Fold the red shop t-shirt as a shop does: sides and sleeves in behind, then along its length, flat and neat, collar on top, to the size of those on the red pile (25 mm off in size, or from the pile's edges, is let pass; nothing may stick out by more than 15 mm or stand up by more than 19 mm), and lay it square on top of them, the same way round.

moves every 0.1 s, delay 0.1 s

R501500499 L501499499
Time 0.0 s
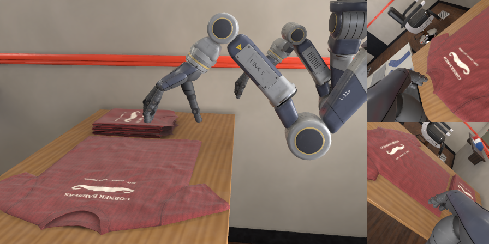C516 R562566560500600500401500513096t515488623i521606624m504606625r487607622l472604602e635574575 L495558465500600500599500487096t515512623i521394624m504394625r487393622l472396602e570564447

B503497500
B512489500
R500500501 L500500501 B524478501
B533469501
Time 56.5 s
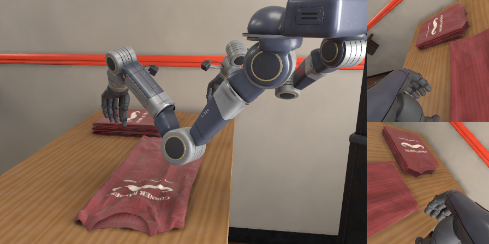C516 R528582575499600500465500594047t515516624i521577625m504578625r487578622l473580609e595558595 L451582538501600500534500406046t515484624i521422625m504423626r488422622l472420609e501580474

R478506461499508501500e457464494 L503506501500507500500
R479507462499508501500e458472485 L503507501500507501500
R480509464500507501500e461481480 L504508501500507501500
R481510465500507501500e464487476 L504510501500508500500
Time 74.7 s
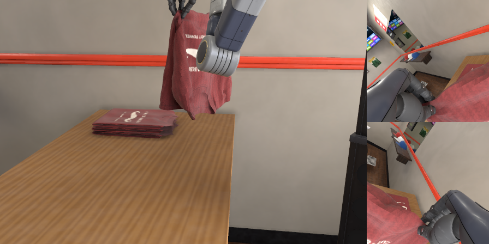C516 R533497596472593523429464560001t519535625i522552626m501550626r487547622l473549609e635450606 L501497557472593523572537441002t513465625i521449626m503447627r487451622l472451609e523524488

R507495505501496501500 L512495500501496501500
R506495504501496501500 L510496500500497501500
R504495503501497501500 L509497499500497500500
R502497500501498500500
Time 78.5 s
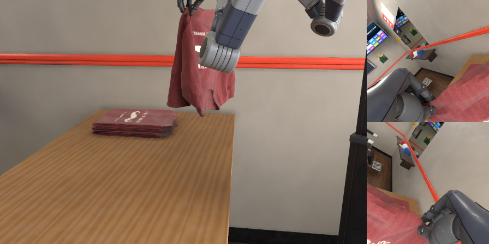C516 R535495598470593522426463556001t519535625i522552626m502550626r487547622l473549609e628507592 L505495557470593522574537444002t512465625i521449626m503447627r487451622l472451609e524523491

Re477528477
Re477525477
Re477522476
Re477519477
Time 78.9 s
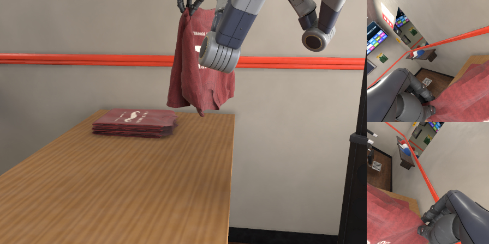C516 R535495598470593522426463556001t519535625i522552626m502550626r487547622l473549609e618519581 L505495557470593522574537444002t512465625i521449626m503447627r487451622l472451609e524523491

Re482514481
hold
hold
hold
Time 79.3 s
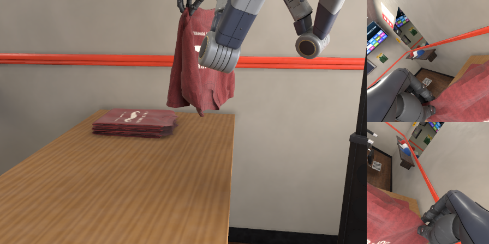C516 R535495598470593522426463556001t519535625i522552626m502550626r487547622l473549609e613522576 L505495557470593523574537444002t512465625i521449626m503447627r487451622l472451609e524523491

hold
hold
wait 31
B501497501
B502492504
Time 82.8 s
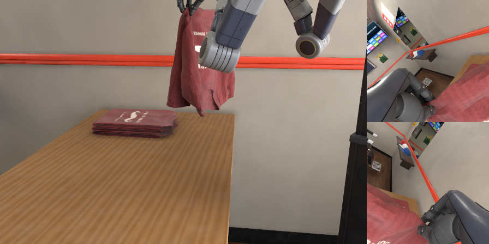C516 R535495598470593522426463556001t519535625i522553626m502550626r487547622l473549609e613522577 L505495557470593523574537444002t512465625i521449626m503447627r487451622l472451609e525523492

B505486508
B507479512
B510472516
B512465519
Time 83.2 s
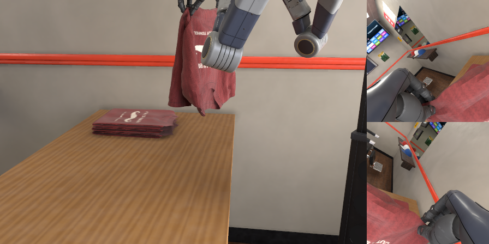C516 R534495605469593521423462552001t519535625i522553626m502549626r487547622l473549609e614522586 L506495563469593521577537448002t512465625i521449626m503447627r487451622l472451609e528523497

B514460522
R502500501 B516455525
B517451528
B519447530
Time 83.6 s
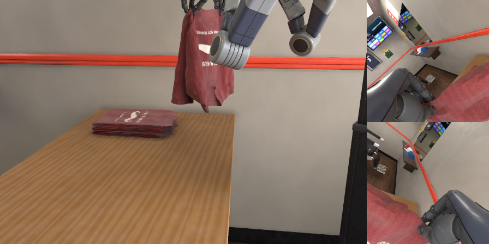C516 R534495618468593519420463547001t519535625i522553626m502549626r487547622l473549609e614522606 L508495574468593519580537453002t512465625i521449626m503447627r487451622l472451609e535523511

B520444531
B521441533
B522439534
B523438535
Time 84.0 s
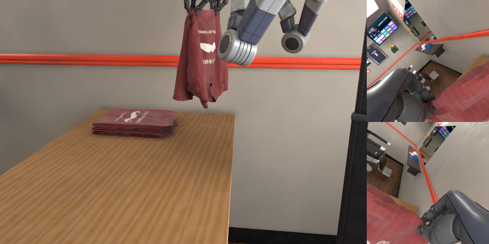C516 R531495636466593516416463539001t520535625i522553626m502549626r487547622l473549609e611522632 L510495590466593516584538461002t512465625i521449626m503447627r487451622l472451609e543523530

B523438535
B522439534
B522440534
B521441533
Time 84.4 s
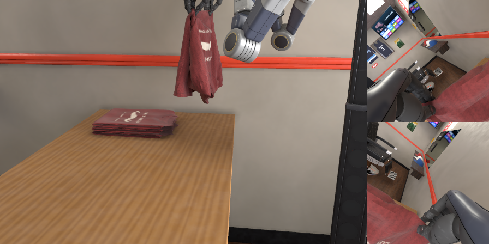C516 R525495656464593512412463530000t520535625i522553626m502549626r487547622l473549609e606522659 L509495607464593512588537470002t512465625i521449626m503447627r487451622l472451609e548523550

B520443532
B519447529
B517451527
B515456525
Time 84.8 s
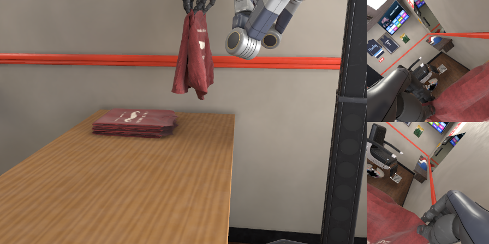C516 R519495672464593508410463522000t520535625i522553626m502549626r487547622l473549609e599522682 L508495622463593509590538479002t512465625i521449626m503447627r487451622l472451609e552523569

B514461522
B512467519
B509473515
B507479512
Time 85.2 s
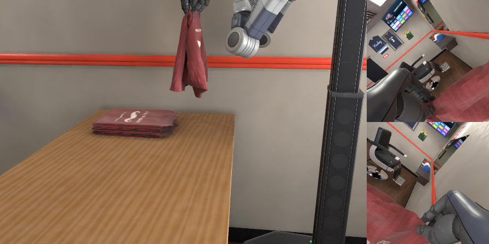C516 R514495681463593506409463516000t521535625i522553626m502549626r487547622l473549609e593522696 L506495630463593506591537484002t512465625i521449626m503447627r487451622l472451609e553523580

B505485508
B503492504
hold
hold
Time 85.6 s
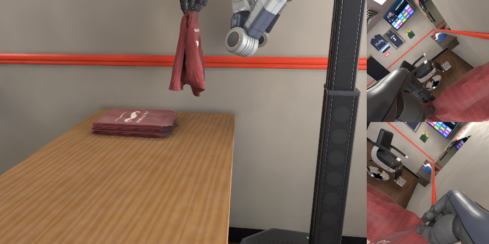C516 R513495684463593506408463515000t521535625i522553626m502548626r487547622l473549609e591522700 L505495633463593506592537485002t512465625i521449626m503447627r487451622l472451609e553523583

hold
hold
hold
hold
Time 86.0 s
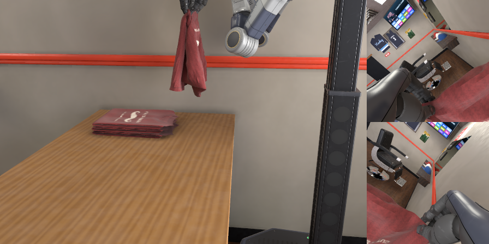C516 R513495683463593506408463515000t521535625i522553626m502548626r487547622l473549609e592522700 L505495632463593506592537485002t512465625i521449626m503447627r487451622l472451609e553523583

hold
hold
hold
hold
